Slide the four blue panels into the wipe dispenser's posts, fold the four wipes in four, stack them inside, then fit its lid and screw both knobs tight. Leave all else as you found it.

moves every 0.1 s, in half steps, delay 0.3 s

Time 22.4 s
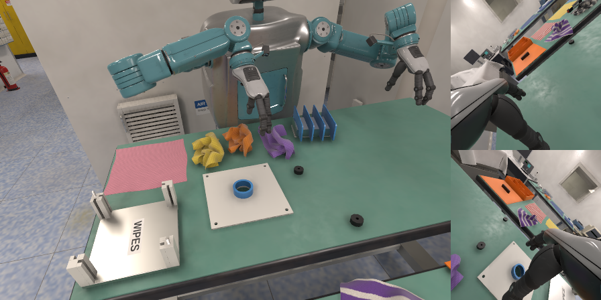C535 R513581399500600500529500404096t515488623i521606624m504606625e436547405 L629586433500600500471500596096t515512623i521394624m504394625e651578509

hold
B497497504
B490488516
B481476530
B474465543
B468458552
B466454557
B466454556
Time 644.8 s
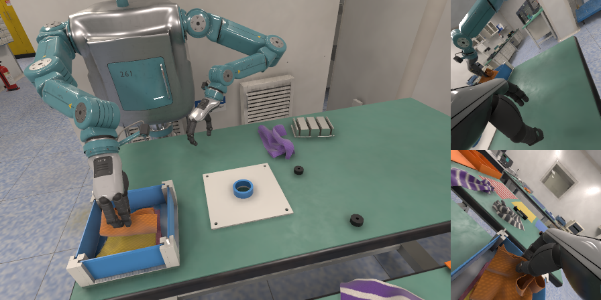C535 R439599335504599487522486403000t516538626i519553626m504549627e378548415 L467615437495600493563509577063t515492624i521415625m504414625e538565508

R499498497496502500500t499476500i500526500m500529501
R501496498496500500500t499469499i500529499m501529499
R498496499494500498500t500480499i500518499m501517499
R499496497t500492499
R501494498496500500500
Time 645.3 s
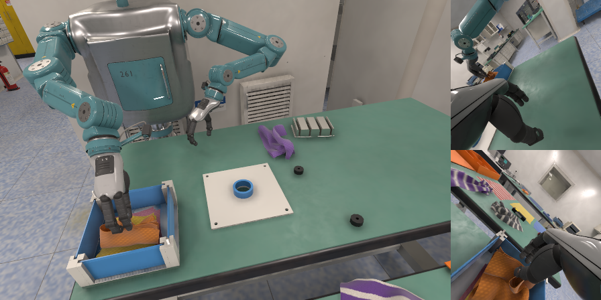C535 R439599335503598483521482404032t515524626i521571627m503571627e377548414 L467615437495600493563509577063t515492624i521415625m504414625e538565508

R501490498496498500500
R498490499496500500500
R499490497496500500500
R501490498494500498500
R500486500
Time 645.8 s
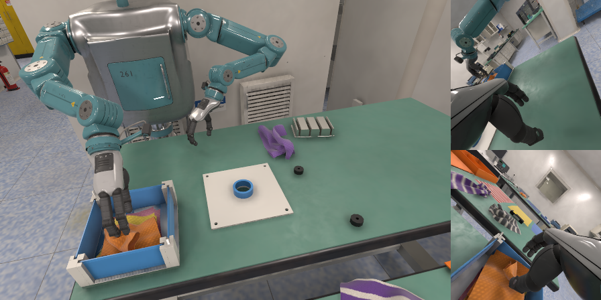C535 R439597334504598479522478405057t515511625i521583626m504583626e375549414 L467615437495600493563509577063t515492624i521415625m504414625e538565508

R499484502497500498500
R501480503496500500500
R501478503494500498500
R498474506494502498500e481486492
R497472512492504497500
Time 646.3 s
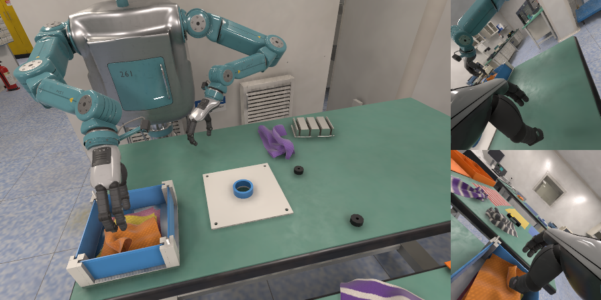C535 R439593334506597475521474406057t515511625i521583626m504583626e372548413 L467615437495600493563509577063t515492624i521415625m504414625e538565508

R495470518494502498500 L500500500
R495472526496500500500
R493474533496502500500
R493480541496504500500
R493486541
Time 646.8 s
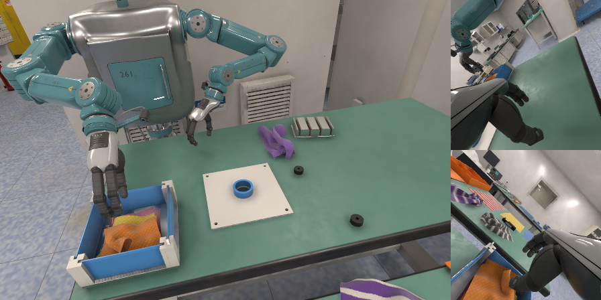C535 R439586337507595469519468407057t515511625i521583626m504583626e367545411 L467615437495600493563509577063t515492624i521415625m504414625e539565508

R493492536
R495498523
R499500509
hold
hold
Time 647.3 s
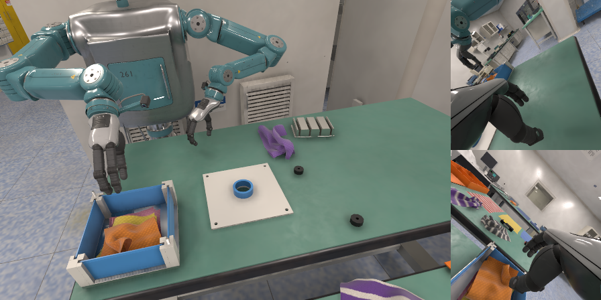C535 R437582347506594466518465408057t515511625i521583626m504583626e360545409 L467615437495600493563509577063t515492624i521415625m504414625e539565508

R499504497t500503500i500497500m500497500
R499510494t500509500i500492500m500491500
R499518490t500512500i500488500m500487500
R497524486t500511500i500488500m500487500e503504502
R495530482t500511500i500489500m500494500
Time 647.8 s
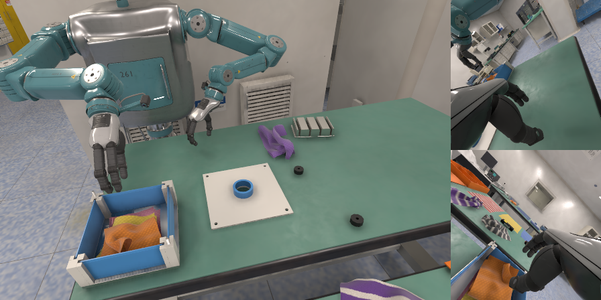C535 R437582347506594466518466408054t515512625i521582626m504581626e359545409 L467615437495600493563509577063t515492624i521415625m504414625e538565508

R494534480t500503500i500494500m500494500
R495538478t500504500i500496500
R494536477t500502499i500497499m500497499
R494536480t500508498i499494498m500497498
R495536482t500501500i500499500m500499500
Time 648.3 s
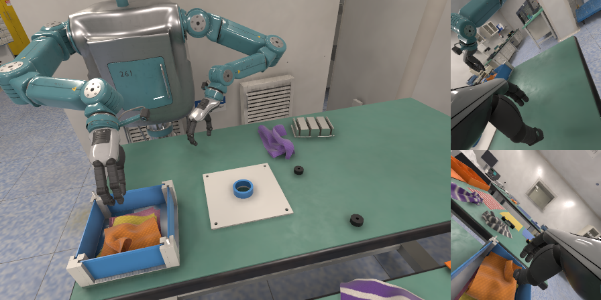C535 R436590342506594466518466408026t515526625i521566626m504567626e360547410 L467615437495600493563509577063t515492624i521415625m504414625e538565508

R495532485t500504500i500498500m500499500
R495532490t500506498i500496499m500498499
R496528495t500499500i500502500m500501500
R498526499
R497526501
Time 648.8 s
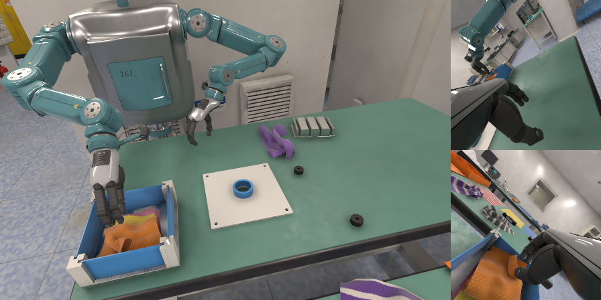C535 R434599338506594466518466408017t515531624i521562625m504564625e363552411 L467615437495600493563509577063t515492624i521415625m504414625e538565508

R496526502
R496524502e500506500
R497522501
R499518502
R499518502
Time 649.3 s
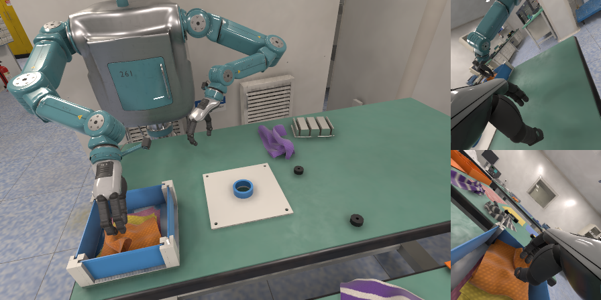C535 R433606337506594466518466408020t515529624i521565625m504565625e363556413 L467615437495600493563509577063t515492624i521415625m504414625e538565508

R500514500
R500512500
R502508501
R500506500
hold
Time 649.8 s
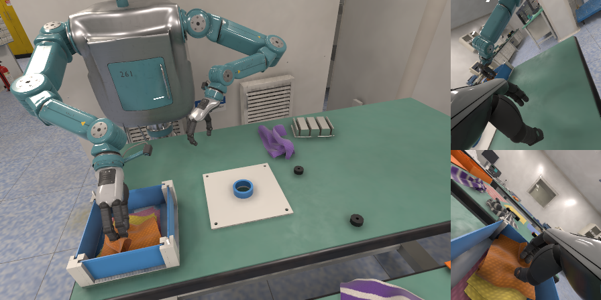C535 R433610338506594466518466408020t515529624i521565625m504565625e364558413 L467615437495600493563509577063t515492624i521415625m504414625e538565508

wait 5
R500502500
hold
hold
hold
hold
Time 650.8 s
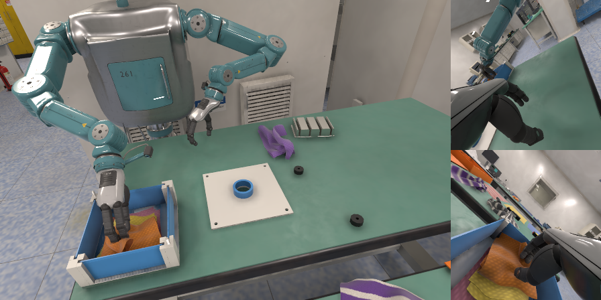C535 R433612338506594466518466408020t515529624i521565625m504565625e364559413 L467615437495600493563509577063t515492624i521415625m504414625e538565508

hold
R500502500
hold
R501500503
R500500504
R498500506
R499502509
R499502509
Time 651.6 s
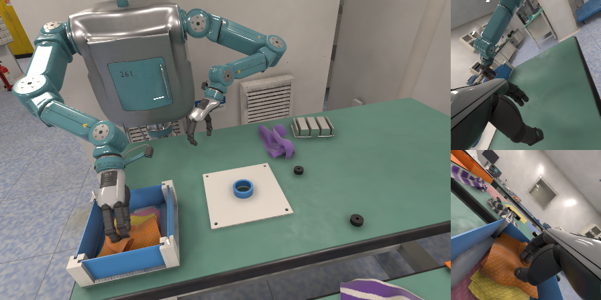C535 R433612338506594466518466408020t515529624i521565625m504565625e364559413 L467615437495600493563509577063t515492624i521415625m504414625e538565508

R499500509
R499500509
R499502509
R499502509
R499500509
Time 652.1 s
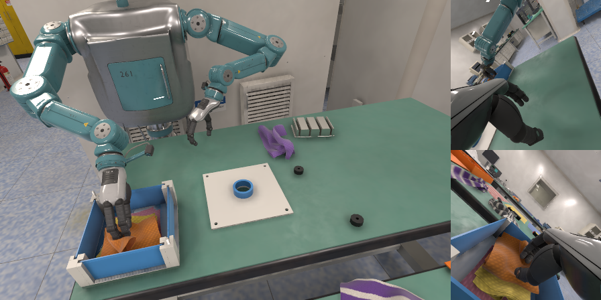C535 R433612340506594466518465408020t515529624i521565625m504565625e362559413 L467615437495600493563509577063t515492624i521415625m504414625e538565508

R500500507
R501502506
hold
R499500502
hold
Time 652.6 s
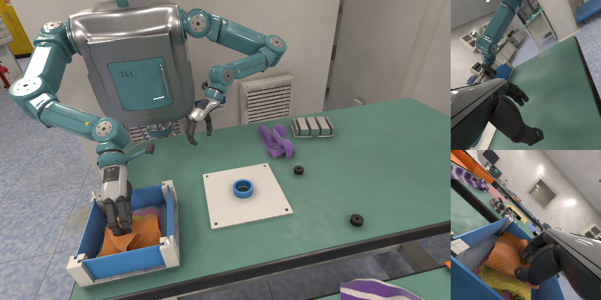C535 R433612342506594466518465408020t515529624i521565625m504565625e361560413 L467615437495600493563509577063t515492624i521415625m504414625e538565508

hold
R500496500503500499500t500498500i500502500m500502500
R502492501504500500500t500492500i500507500m500508500
R501488503506498502500t500487500i500513500m500513500
R502484504509496501500t500483500i500516500m500516500
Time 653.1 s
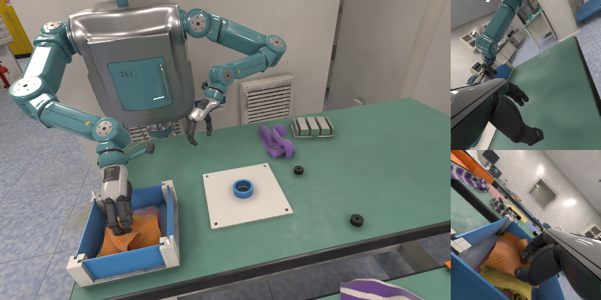C535 R433613343506594466518466408020t515529624i521565625m504565625e361560413 L467615437495600493563509577063t515492624i521415625m504414625e538565508

R502478504511496502500t500487500i500513500m500513500
R504476505511496502500
R509476504512496503500
R514478504512496503500
R521480504514494504500t500499500
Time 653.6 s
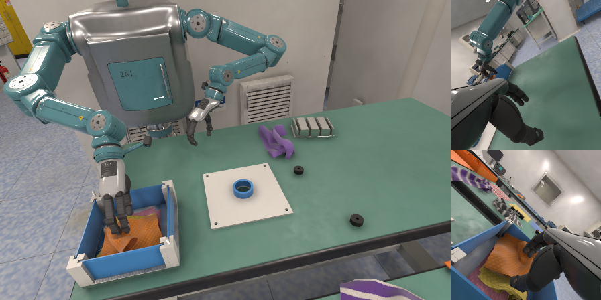C535 R433608344506596473520473406056t515512624i521583625m504583625e360557412 L467615437495600493563509577063t515492624i521415625m504414625e538565508

R525482502515494503500
R526484500515494503500
R526488500512494503500
R527492499512494503500
R527498499514494504500
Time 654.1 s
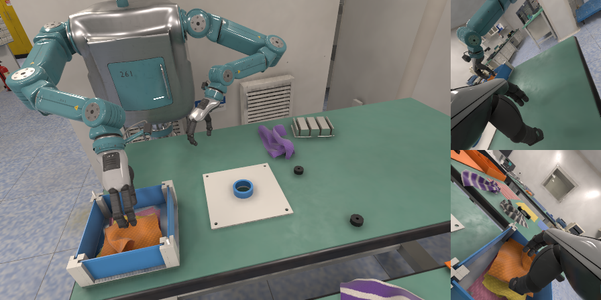C535 R438603345504599486525485404060t515509624i521584625m504585625e365552412 L467615437495600493563509577063t515492624i521415625m504414625e538565508

R524502496511494505500
R521504497509496504500
R516504498506498502500
R510502499504498500500
hold
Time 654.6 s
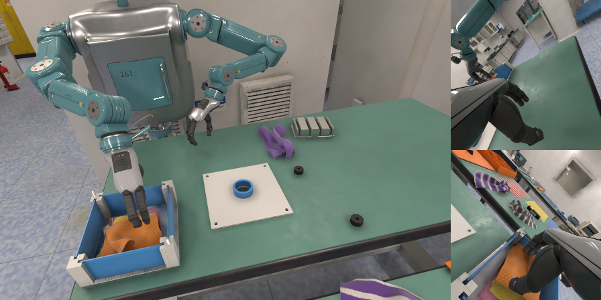C535 R444602345501600498531498405060t515509624i521584625m504585625e378549415 L467615437495600493563509577063t515492624i521415625m504414625e538565508

hold
hold
R498502499
R498506499
R499508497
R500510496
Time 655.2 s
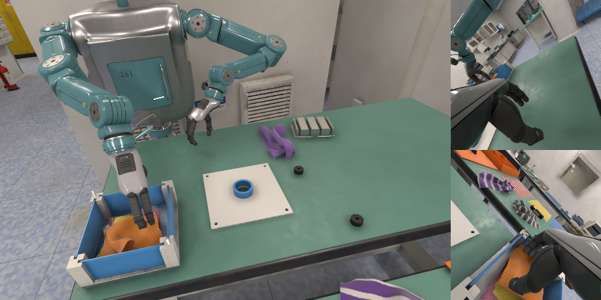C535 R446603345500600501532501405060t515509624i521584625m504585625e385547418 L467615437495600493563509577063t515492624i521415625m504414625e538565508

R499514494
R497516493
R498516492
R497514493497500501500
R494512494e515500510
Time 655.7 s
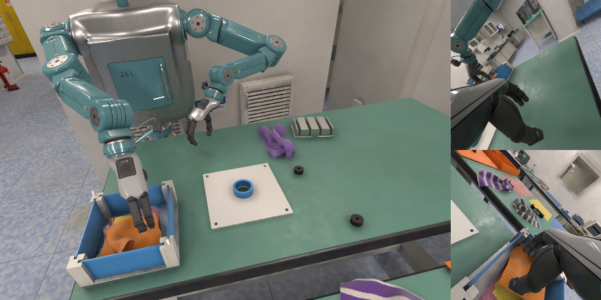C535 R446605344500600501532501405060t515509624i521584625m504585625e387548419 L467615437495600493563509577063t515492624i521415625m504414625e538565508

R488510492e498504499
R488504492e482506488
R486502496e465508480
R483500496e462506478
R482498495e464506482
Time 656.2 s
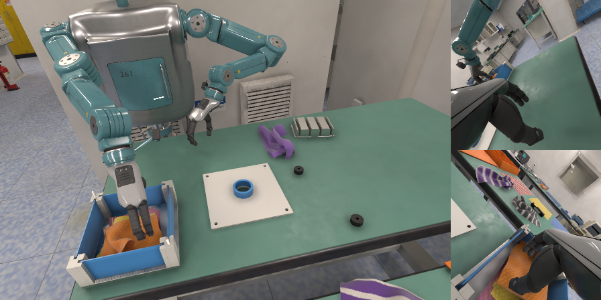C535 R444609342500600500532500405060t515509624i521584625m504585625e392548422 L467615437495600493563509577063t515492624i521415625m504414625e538565508

R482500495e468506484
R482498495e469504485
R483496496e473500487
R483494496e476500489
R483494496e476500489
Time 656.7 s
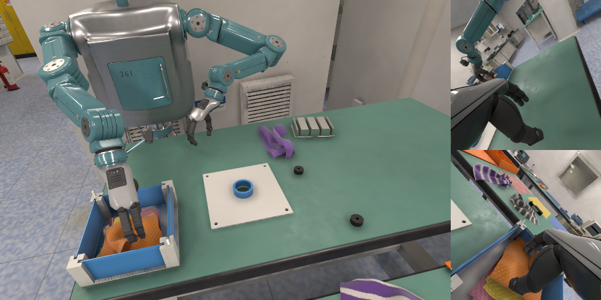C535 R440609341500600500532500405060t515509624i521584625m504585625e383550417 L467615437495600493563509577063t515492624i521415625m504414625e538565508

R485494497
R485494497
R488494497
R492494497
R494496498
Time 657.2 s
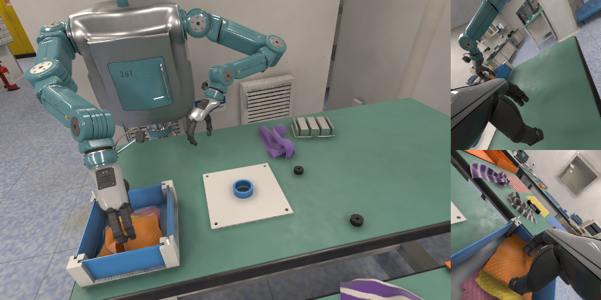C535 R436607340500600500532500405060t515509624i521584625m504585625e376550414 L467615437495600493563509577063t515492624i521415625m504414625e538565508

hold
hold
hold
hold
R498500499
